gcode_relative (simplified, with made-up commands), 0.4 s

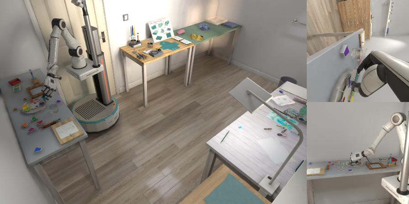R 608 294 73, 76 -7 -65, 11 99 2, 22, tips 22 36 176, 22 95 178, 9 63 90, -14 60 80, -31 59 72. Base. Camera 1028 1972 1196, -58 -51 -64, -66 75 0

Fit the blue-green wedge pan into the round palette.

G91 G1 X76.6 Y16.3 Z-1.6 A0.0 B0.1 C-2.0 S6.5
